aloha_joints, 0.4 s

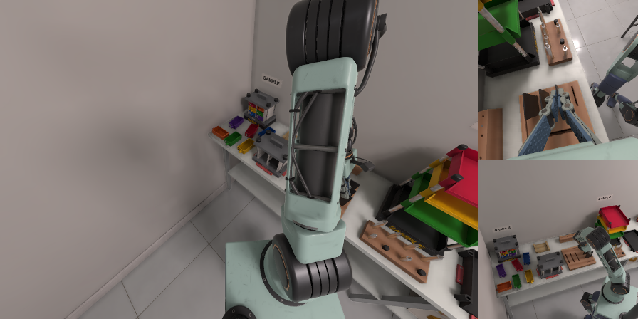R joints -7 31 -44 125 -14 38 -64, 261 -299 81, -35 -36 -86, -68 73 -3, 2. Torso joints 339. Base. Camera -4 131 647, 63 -3 -78, -6 -100 0
[-0.122, 0.547, -0.770, 2.189, -0.248, 0.660, -1.125, 0.01, 0.339, 0.000, 0.000, 0.000]

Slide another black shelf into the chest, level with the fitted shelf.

[-0.133, 0.521, -0.782, 2.188, -0.260, 0.684, -1.126, 0.00, 0.339, 0.000, 0.000, 0.000]
